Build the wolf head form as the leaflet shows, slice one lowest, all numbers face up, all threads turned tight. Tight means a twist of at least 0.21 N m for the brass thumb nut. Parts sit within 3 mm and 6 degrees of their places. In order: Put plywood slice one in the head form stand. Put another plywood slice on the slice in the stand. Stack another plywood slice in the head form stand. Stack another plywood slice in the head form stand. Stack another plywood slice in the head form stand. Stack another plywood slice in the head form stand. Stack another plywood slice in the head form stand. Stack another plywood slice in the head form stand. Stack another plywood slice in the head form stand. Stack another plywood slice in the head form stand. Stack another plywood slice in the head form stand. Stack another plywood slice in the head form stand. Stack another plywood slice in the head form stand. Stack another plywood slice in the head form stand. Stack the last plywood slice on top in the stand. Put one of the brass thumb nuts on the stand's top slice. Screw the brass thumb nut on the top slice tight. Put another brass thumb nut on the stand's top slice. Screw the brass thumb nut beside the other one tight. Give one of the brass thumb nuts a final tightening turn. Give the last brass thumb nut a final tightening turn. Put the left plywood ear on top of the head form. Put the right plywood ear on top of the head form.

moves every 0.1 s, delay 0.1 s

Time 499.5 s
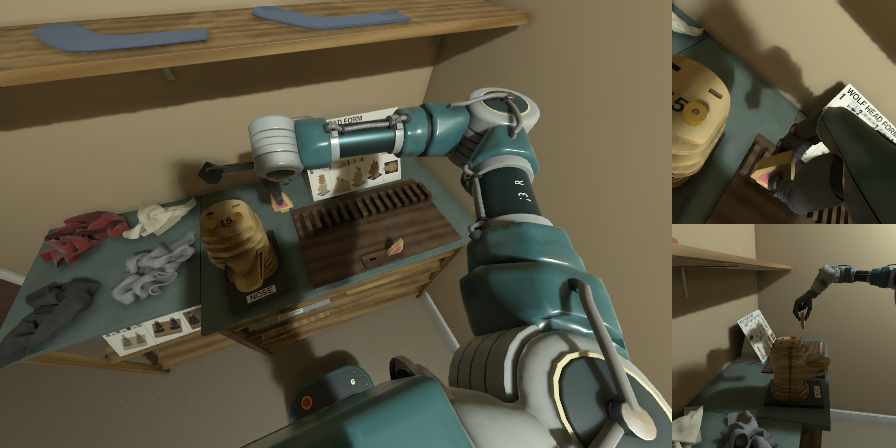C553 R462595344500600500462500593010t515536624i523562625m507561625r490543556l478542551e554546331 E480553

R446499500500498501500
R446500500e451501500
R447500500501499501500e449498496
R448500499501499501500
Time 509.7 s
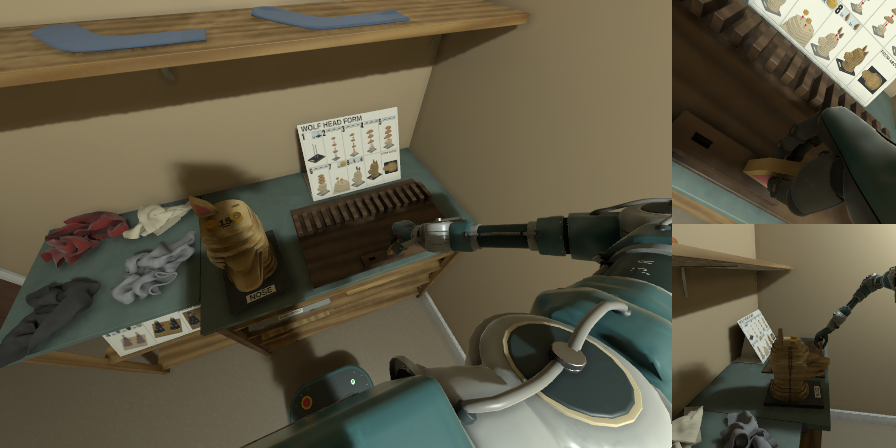C553 R550661350500600500467500594011t515534624i523560625m506559625r490540562l479539556e610560289 E480553

Rr500500497l500500498
Rt502524490l500500498
Rr500501497l500500498
R500498498
R499489498m500488494l500501498
R497477499
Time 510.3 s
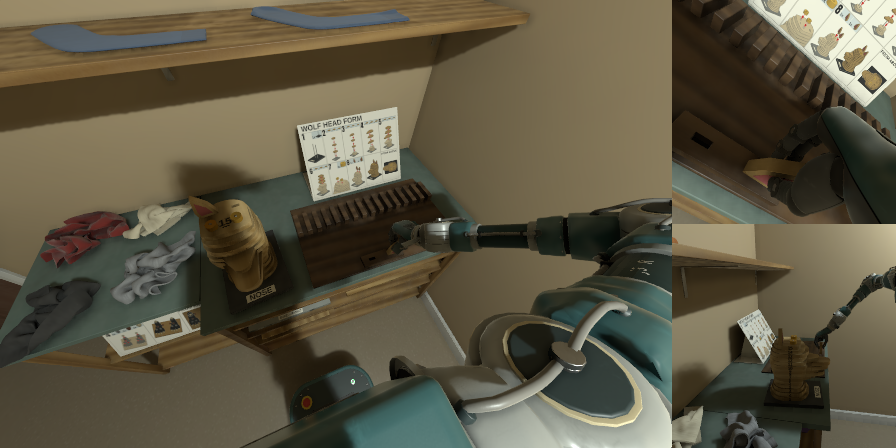C553 R550661349500600500467500594010t515534624i523560625m506559625r490541558l479540553e610559289 E480553

R489467499r499501499
R479462499500499500500
R471459500
R466458500r500502499l500501499
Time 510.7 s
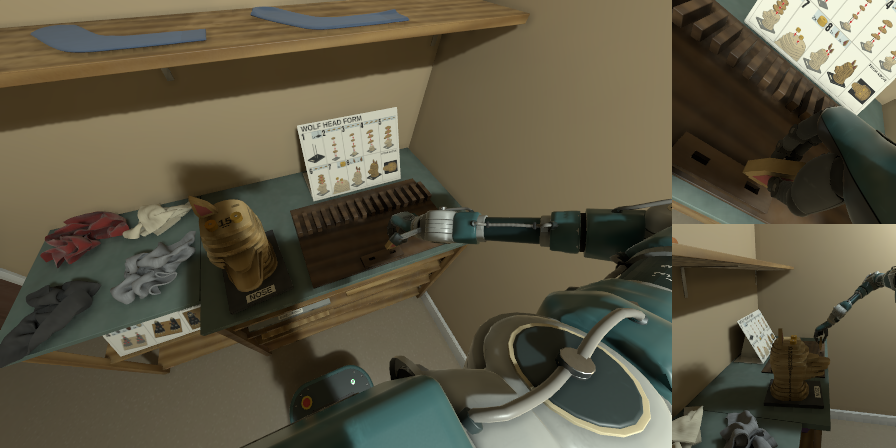C553 R546649350500600500466500594010t515534624i523560625m507559625r490542557l478541551e611556286 E480553

R464457500500499499500
R465457500e493495515
R465457500500499500500e490493519
R464456500500499500500
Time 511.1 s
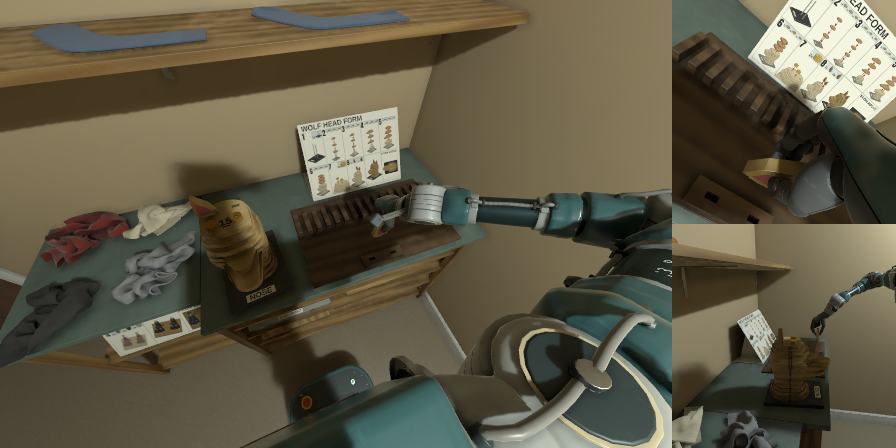C553 R531631350501600500465500594010t515534624i523560625m507559625r490543556l478542551e609556291 E480553

R464457500
R464457499500499500500
R463459500500499500500
R460462500500499500500
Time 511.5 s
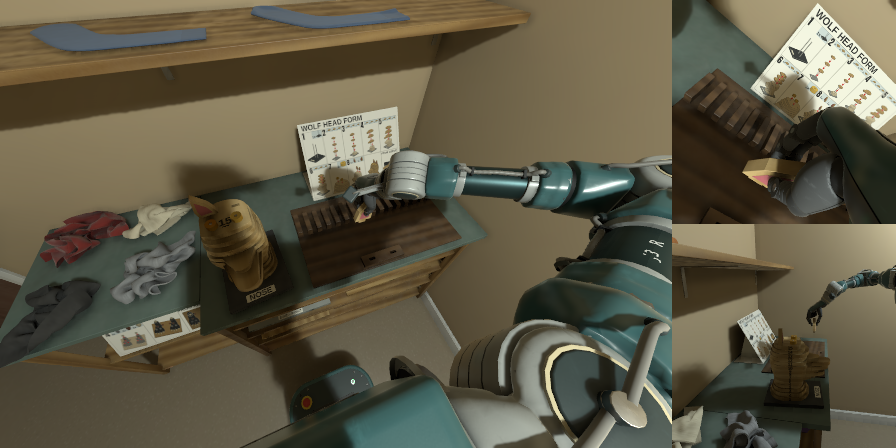C553 R518614350501600500464500593010t515534624i523560625m507559625r490543556l478542550e603552300 E480553

R455468500500499500500
R451474500500499500500e463486533
R448482500500498500500
R446488500
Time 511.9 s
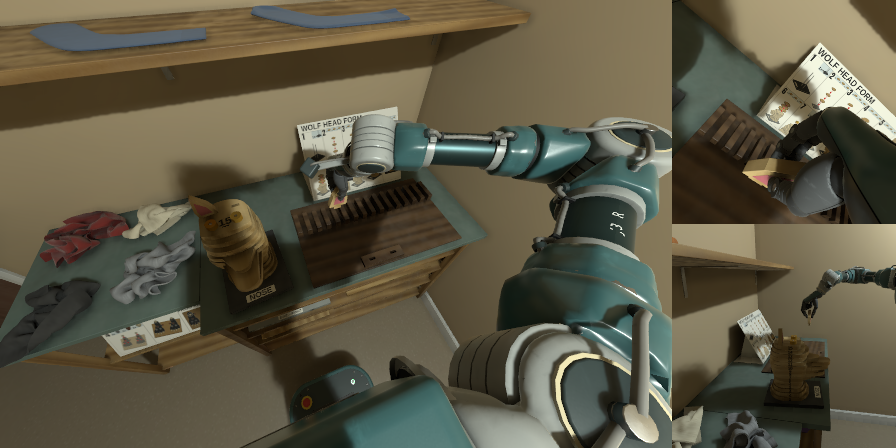C553 R498598351500600500463500593010t515534624i523560625m507559625r490543556l478542550e589547314 E480553

R445495500500499500500
R445498500501499500500
R445500500501498500500e448497520
R445500500e448496516
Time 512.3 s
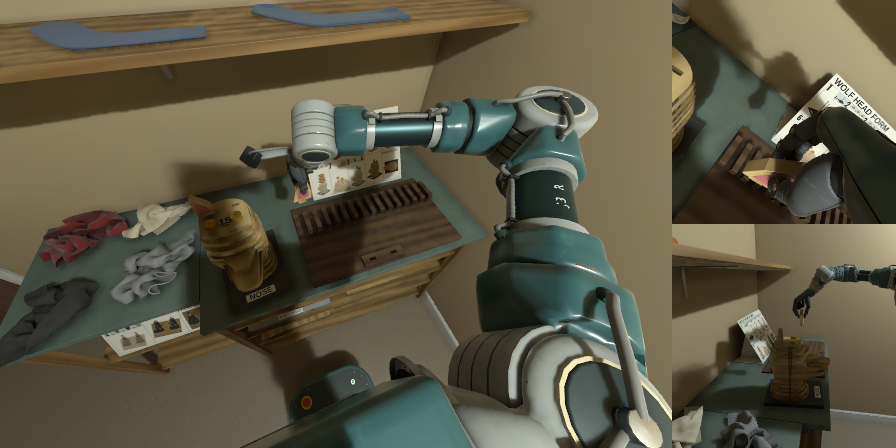C553 R475594352501600500461501592010t515534624i523560625m507560625r490543556l478542550e568544327 E480553

R444499500e448497512
R445500500500499501500e448500508
R447499500501498501500
R450499499501498500500
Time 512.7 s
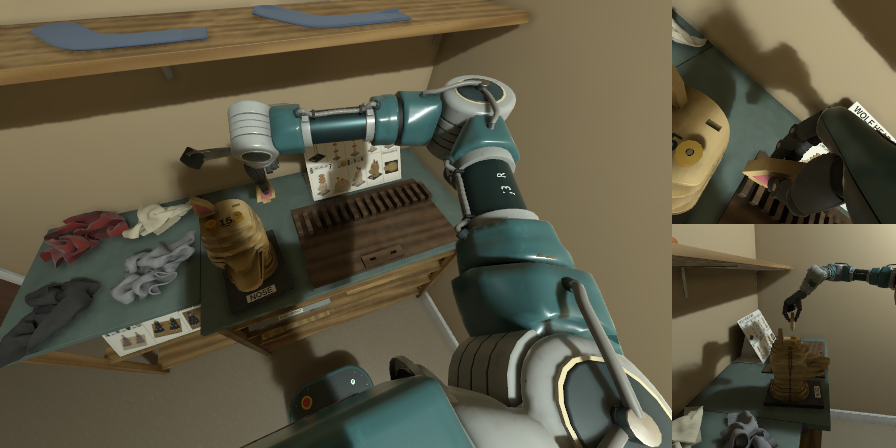C553 R452595352501600499459501591010t515534624i523560625m507560625r490543556l478542550e545543332 E480553

R459499499
R469500499
R484500499t502523491
hold
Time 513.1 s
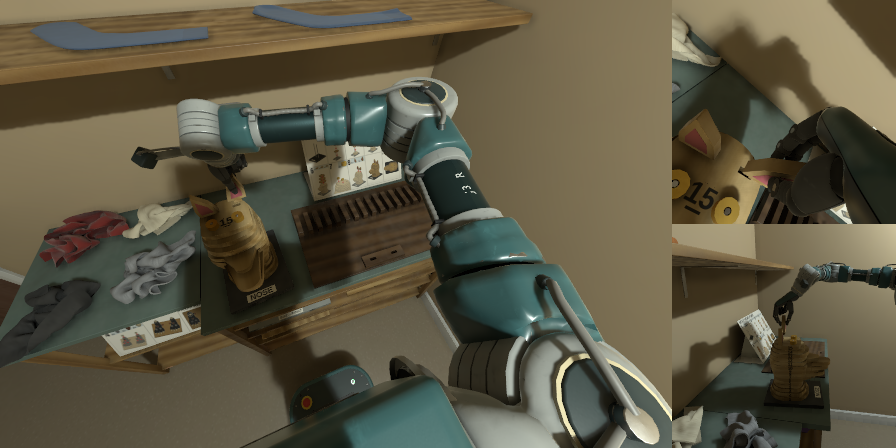C553 R434595353501600500458501591010t515534624i523560625m507560625r490543556l478542550e528544332 E480553

R500499499
hold
R499500498
R499502498501499501500
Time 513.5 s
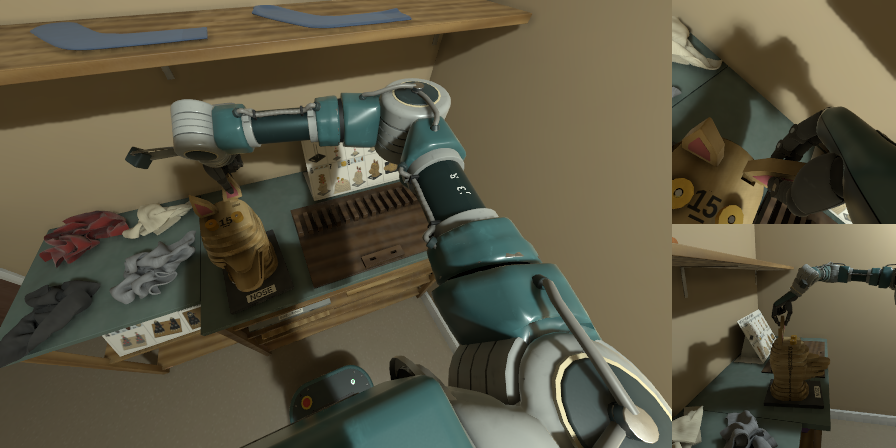C553 R433595353501600500458500591010t515534624i523560625m507559625r490543556l478542550e526544332 E480553

R499504498
R500505498501500501500
R500505498502500501500
R499505498502499501500
